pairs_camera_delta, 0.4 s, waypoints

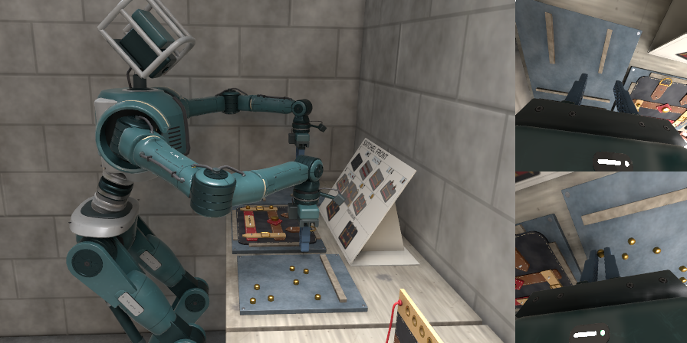R 122 192 1144, -1 96 28, 7 28 -96, 13. L 158 -30 1640, -2 96 26, 6 27 -96, 48. Base. Camera 539, 2 -96 -27

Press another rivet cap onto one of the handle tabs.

R: position x=+0 y=-39 z=+103 rotation rx=-0.2 ry=+0.1 rz=+0.2 grip=-6 | L: position x=+0 y=+0 z=+0 rotation rx=+0.0 ry=-0.1 rz=+0.2
